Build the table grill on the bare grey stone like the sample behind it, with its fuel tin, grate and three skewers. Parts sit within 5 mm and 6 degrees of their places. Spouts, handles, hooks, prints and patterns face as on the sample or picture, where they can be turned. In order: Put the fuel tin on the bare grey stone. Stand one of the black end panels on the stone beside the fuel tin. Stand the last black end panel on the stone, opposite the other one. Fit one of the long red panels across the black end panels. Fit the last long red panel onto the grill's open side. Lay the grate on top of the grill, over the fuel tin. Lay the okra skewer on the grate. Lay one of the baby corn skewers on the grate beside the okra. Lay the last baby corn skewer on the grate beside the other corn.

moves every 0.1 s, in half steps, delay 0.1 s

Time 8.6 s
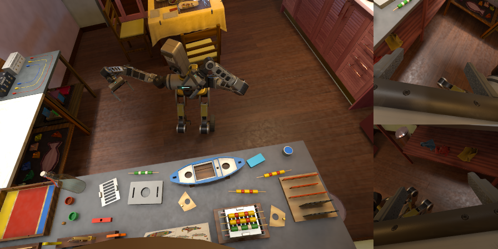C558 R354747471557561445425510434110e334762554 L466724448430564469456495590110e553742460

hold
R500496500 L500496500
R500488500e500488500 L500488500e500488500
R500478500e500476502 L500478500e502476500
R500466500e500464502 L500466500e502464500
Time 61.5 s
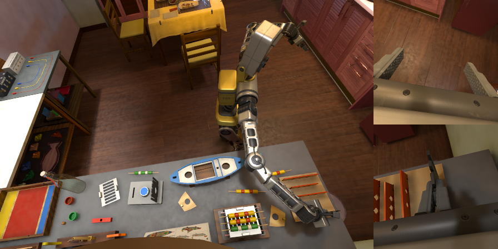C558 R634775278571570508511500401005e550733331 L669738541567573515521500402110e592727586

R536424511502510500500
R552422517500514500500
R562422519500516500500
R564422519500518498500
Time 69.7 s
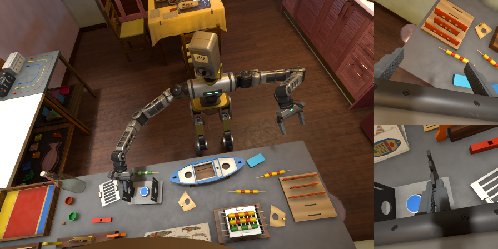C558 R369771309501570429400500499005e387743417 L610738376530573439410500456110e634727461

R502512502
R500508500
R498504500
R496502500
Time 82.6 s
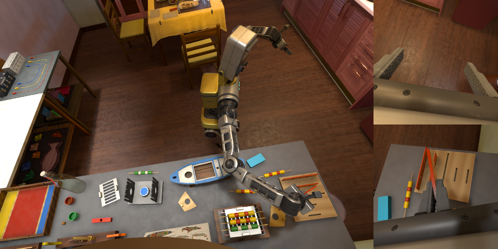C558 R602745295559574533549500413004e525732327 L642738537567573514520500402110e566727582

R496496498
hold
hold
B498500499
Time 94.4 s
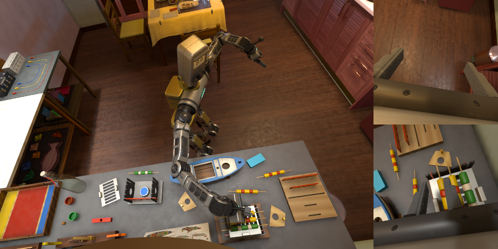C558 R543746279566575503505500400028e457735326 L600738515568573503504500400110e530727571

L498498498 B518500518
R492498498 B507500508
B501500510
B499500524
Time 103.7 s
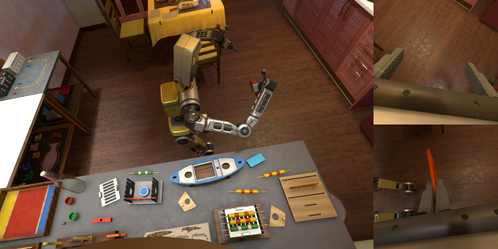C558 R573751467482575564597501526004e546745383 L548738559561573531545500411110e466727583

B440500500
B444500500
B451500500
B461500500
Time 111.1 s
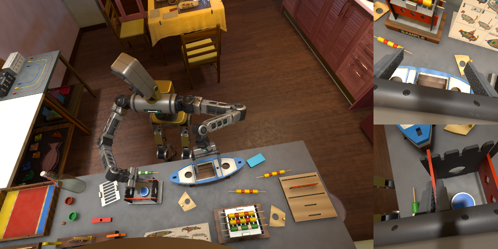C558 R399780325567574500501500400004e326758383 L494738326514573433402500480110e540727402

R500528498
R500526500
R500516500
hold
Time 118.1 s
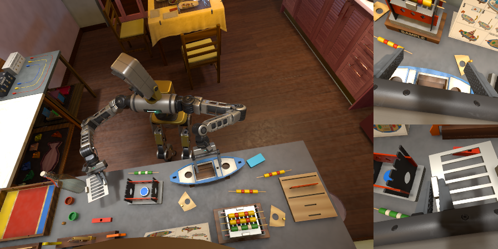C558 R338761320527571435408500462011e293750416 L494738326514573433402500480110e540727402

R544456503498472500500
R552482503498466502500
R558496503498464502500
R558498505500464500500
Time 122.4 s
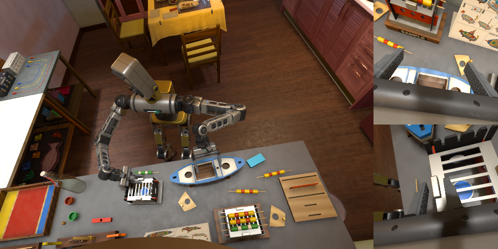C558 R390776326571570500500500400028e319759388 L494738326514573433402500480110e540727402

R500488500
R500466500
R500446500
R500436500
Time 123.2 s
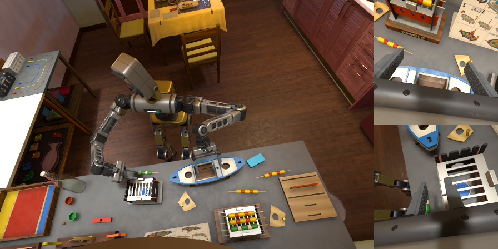C558 R386760330572570499500499400031e317753387 L495738326514573433402500480110e540727402

R429500561
R439502551
R451520541500500500500
R461552535
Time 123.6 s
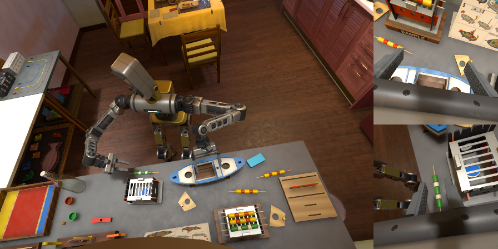C558 R371760342571571499499499400031e304754399 L494738326514573433402500480110e540727402

R472580524
R488598510
R498606500
R500604498
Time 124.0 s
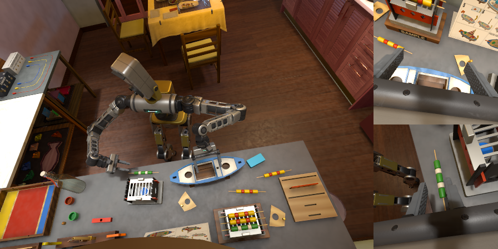C558 R367779346571570499499500400031e300759410 L494738326514573433402500480110e540727402

R500588500
R500566500
R500540500
R500516500
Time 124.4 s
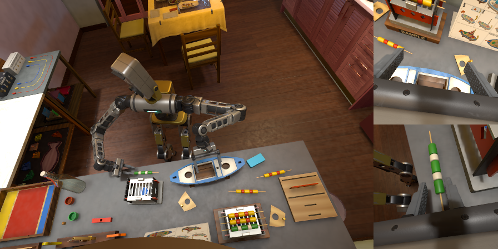C558 R367796346571570499499500400031e301766413 L494738326514573433402500480110e540727402

hold
hold
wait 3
R500498498
hold
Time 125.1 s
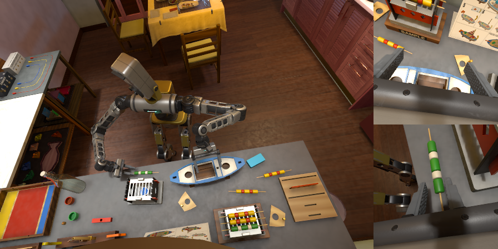C558 R366797346571571499499500400031e302766414 L494738326514573433402500480110e540727402

hold
hold
R510518500
R518534498
R518538498
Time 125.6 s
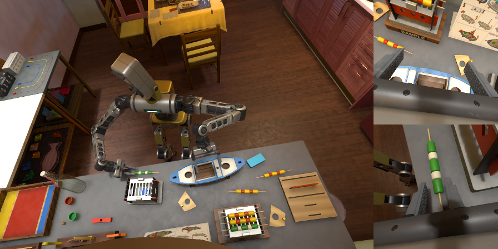C558 R367798346571571499499500400031e302767413 L494738326514573433402500480110e540727402

R512532500500502502500
R504518500
R502504500500500500500
R500500500
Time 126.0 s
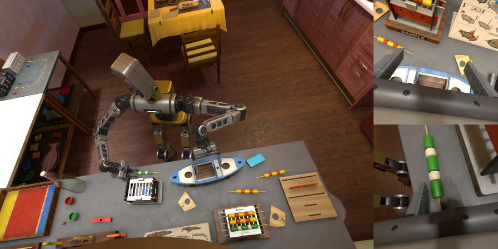C558 R370804346570571499498500400031e304769413 L494738326514573433402500480110e540727402

hold
R500500500500500500497
R500500500500500500496
hold
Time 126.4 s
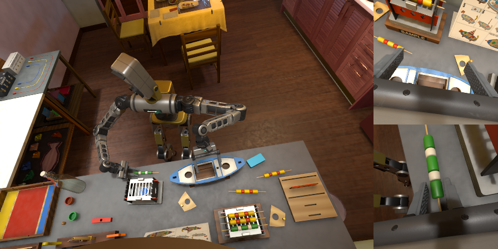C558 R370805346570571499499500400027e304770413 L494738326514573433402500480110e540727402

R500500500500500500497
hold
R500500500500500500497
hold
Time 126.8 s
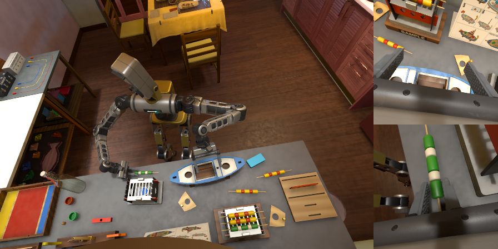C558 R370805346570571499499500400021e304770413 L494738326514573433402500480110e540727402

R500500500500500500497
hold
R500500500500500500497
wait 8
R500480500
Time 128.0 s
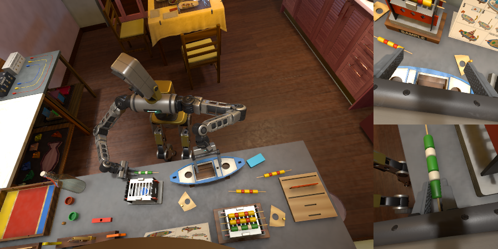C558 R370805346570571499499500400018e304770413 L494738326514573433402500480110e540727402

R500456500
R500432500
R500416500
R500406500
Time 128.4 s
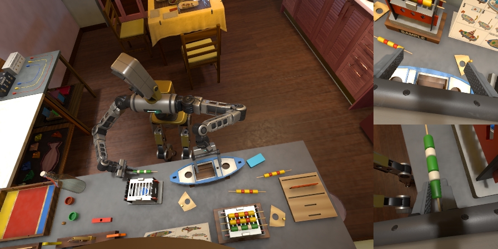C558 R370796346570571499499500400018e303767412 L494738326514573433402500480110e540727402

R500402500
R500400500
R500402496
R506410478
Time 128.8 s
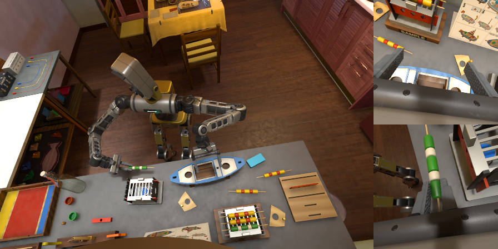C558 R370775346570571499498500400018e301759408 L494738326514573433402500480110e540727402

R511424458
R513454448
R513482442
R515496430
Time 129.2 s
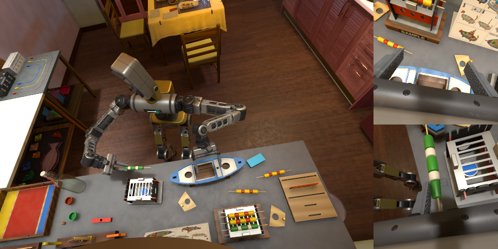C558 R372759338570571499499500400018e306753397 L495738326514573433402500480110e540727402

R517500420500498500500
R519500410
R521502406
R521508408
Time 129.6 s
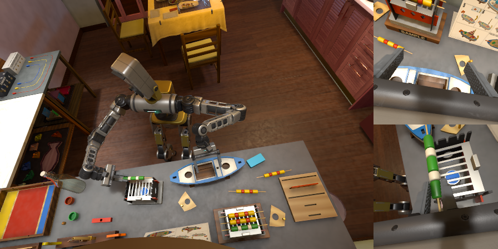C558 R375758321570571500500501400018e317748384 L494738326514573433402500480110e540727402

R517516422498500500500
R509528454
R502534482
R498526496
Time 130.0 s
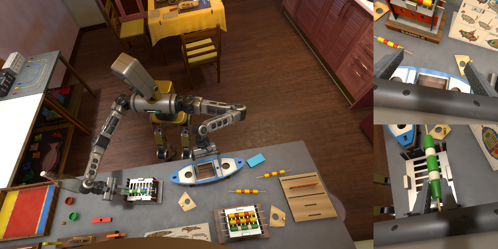C558 R379761306570571501501500400018e332740375 L495738326514573433402500480110e540727402

hold
hold
hold
R500514500
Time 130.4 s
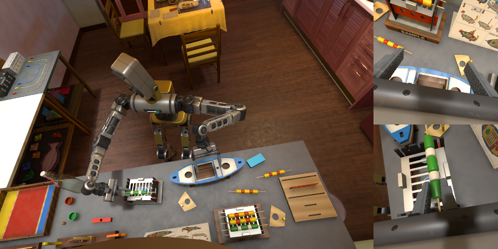C558 R379765305570571500500500400018e332742375 L495738326514573433402500480110e540727402

R502528500
R502534500
R500530500
R500526500
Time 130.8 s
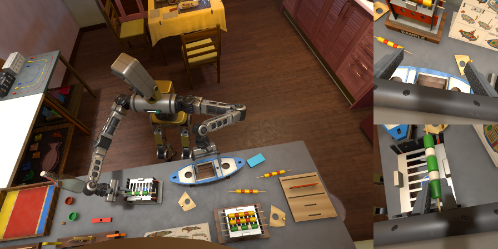C558 R379770305570571500500500400018e332744375 L494738326514573433402500480110e540727402

R500522500
R500514500
hold
hold
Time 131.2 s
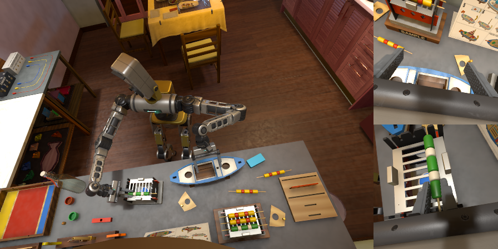C558 R379774305570571500500500400018e332746376 L494738326514573433402500480110e540727402

hold
hold
R500502500
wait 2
R500502500500498500510 L522512494500490500492
R500500500 L546526487500480500478
R502482500 L566538481500472500500
R500458500500502500500 L580542479498466500486
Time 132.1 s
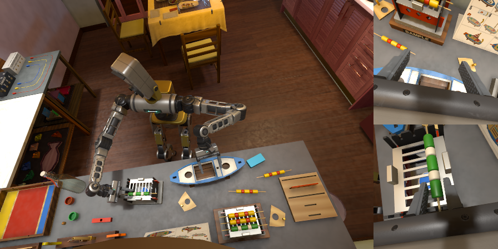C558 R379774305570571500501500400028e333746376 L499741325519573435404500473088e540727404

R492444508500510500500 L586546481498464500500
R484446516500520500505 L588548483500464498486
R476460522500530500500 L586548489500464498500
R472476526500534500504 L586548491498462500487
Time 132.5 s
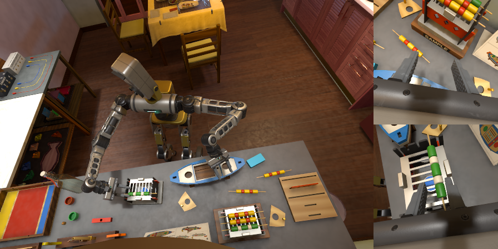C558 R378764307570571495493500400033e327744378 L517751320535573441414500449060e542729407

R472482528500534500500e443524545 L586548495498462500500
R472482528502534500503e449520547 L586548499500464498491
R472482530502536500500 L586548503500464498500
R470482530500536500503 L584548507498462500495
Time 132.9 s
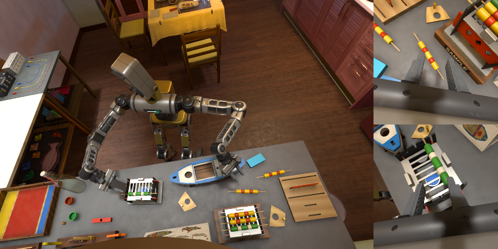C558 R372759313566572477467500405040e314749388 L536762319551572453432500427038e542730409

R470482530500534500500 L582548513498462500500
R470482530502534500503 L580548515500464498500
R472482530502536500500 L578548517500464498500
R470484528500536500500 L578548519500464500500
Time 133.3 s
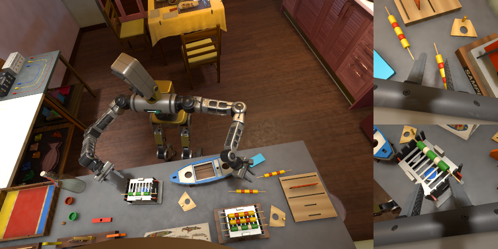C558 R365755319557572460443500418046e304749398 L555772322562572469455500411033e542731408

R470484530500534500500 L576546523500464500500
R468482530502534500504 L574548527500464498500
R468482530502536500500 L572548529500462498500
R468482530500536500500 L571548533500462498500
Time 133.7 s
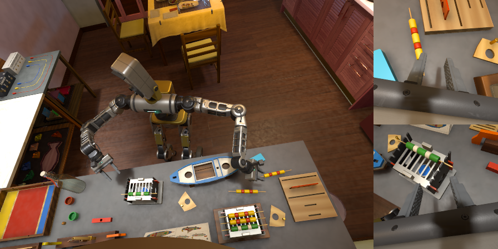C558 R358751326545572447423500436050e297747406 L572783327569571487481500402033e541733405

R468482532500534500500 L567546533500464498500
R466482533502534500500 L565544533500466500500e490508474
R466482531502536500500 L552538527500472500500
R468484532500536500500 L536526519498480498500
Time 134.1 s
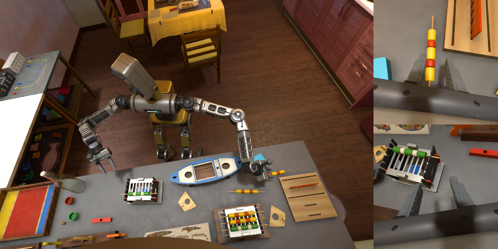C558 R351747333529572437409500458050e293743413 L587793334570571507509501400033e539736400

R469484534500536500500 L518514512500490500500
R467482535502536500500 L506502504500496500500
R466482533502534500500
R466484533502534500500
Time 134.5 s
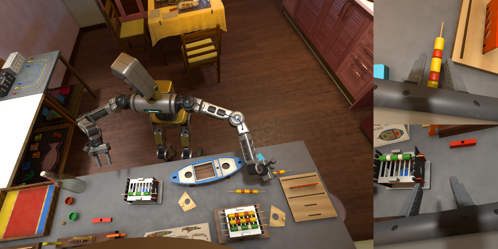C558 R344743340511572432401500485050e290740418 L592797337569571513519500402033e537737397

R469482534500536500500
R469482536500536500500
R470484532502532500500
R476488526502526500500
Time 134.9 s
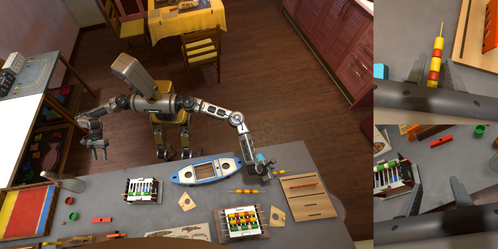C558 R337740348492572431401500511050e289737420 L592797337570571513519500402033e537737397

R488494514500514500500
hold
R498500500
hold
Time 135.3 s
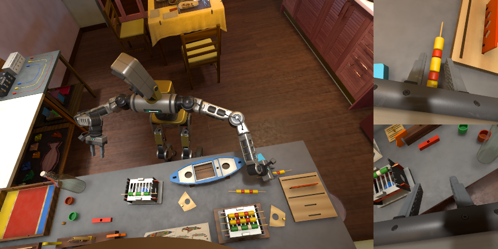C558 R334738352484573433403500523050e289735420 L592797337570571513519500402033e537737397

L502504500
L506518496
L508532494
L508536496
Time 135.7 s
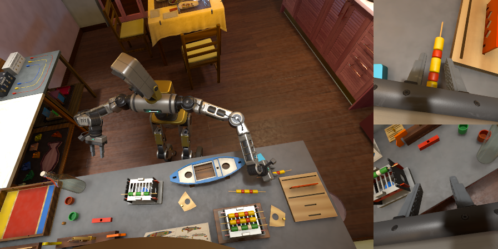C558 R333738352484573433403500523050e289735420 L592798337570571513519500402033e537738396

L506532498
L502518500
hold
hold
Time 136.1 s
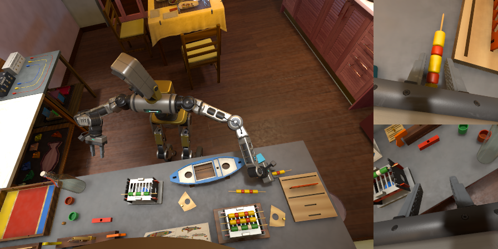C558 R334738351484573433403500523050e289735420 L594805336570571513519500402033e535740393

hold
L500500500500500500497
L500500500500500500496
hold
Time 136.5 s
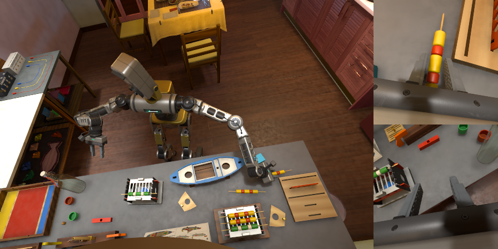C558 R334738351484573433403500523050e289735420 L594805336570571513519500402029e535740393

L500500500500500500497
hold
L500500500500500500497
hold
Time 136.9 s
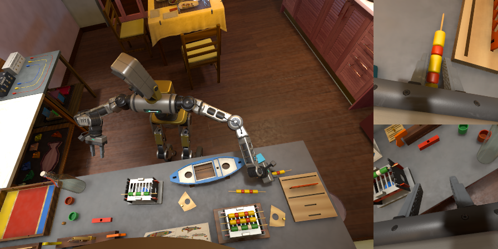C558 R334738351484573433403500523050e289735420 L594805336570571513519500402023e535740393

L500500500500500500497
hold
L500500500500500500497
hold
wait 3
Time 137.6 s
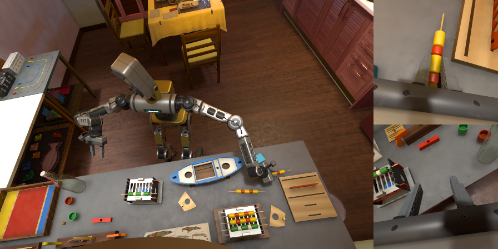C558 R334738351484573433403500523050e289735420 L594805336570571513519500402018e535740393

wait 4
L500478500
L500452500
L500426500
L500410500
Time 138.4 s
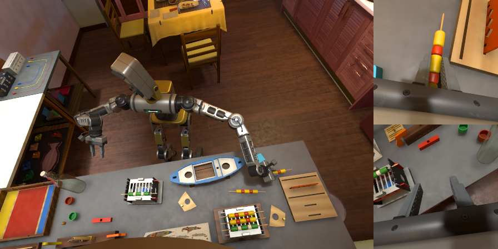C558 R334738351484573433403500523050e289735420 L594798336570571513519500402018e536739395

L500400500
L498396500
L490396498500506500500
L476402494500512500500
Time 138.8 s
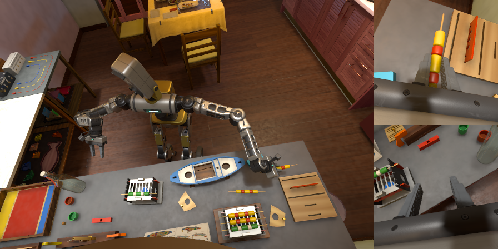C558 R334738351484573433403500523050e289735420 L593776336569571513518500402018e539733399

L456420491500522500500
L438440487500532500500
L428464487500536500500
L424484485502536500500
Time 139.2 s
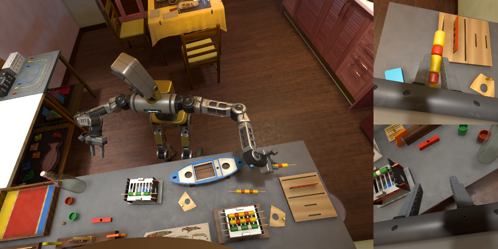C558 R334738351484573433403500523050e289735420 L582759334570571499499500400018e541730405

L424496485502536500500
L426502485500536500500
L424502485500536500500
L422502485500536502500
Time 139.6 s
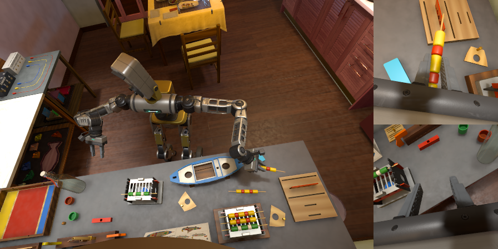C558 R334738351484573433403500523050e289735420 L566758330568571480472500404018e542729411

L424500485500536502500
L424500487500536500500
L422500485500536500500
L422500485500536500500
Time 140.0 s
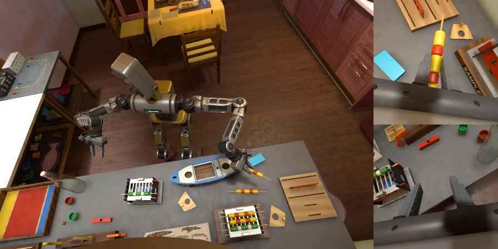C558 R334738351484573433403500523050e289735420 L548758327560571462447500415018e543729414

L422500487500536502500
L422500487500536502500
L422500487500536500500
L420502487500536500500
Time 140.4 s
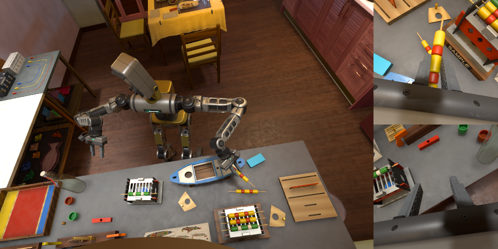C558 R334738352484573433403500523050e289735420 L531758324547571448426500433018e543729414

L424500489500536500500
L430498489500534500500
L428500489500534502500
L422500489500534502500
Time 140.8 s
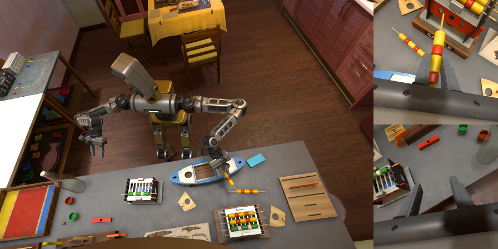C558 R334738352484573433403500523050e289735420 L515758322532571437411500455018e543729412

L420500491500534500500
L420500491500536500500
L420500491500538500500
L420500491500536500500
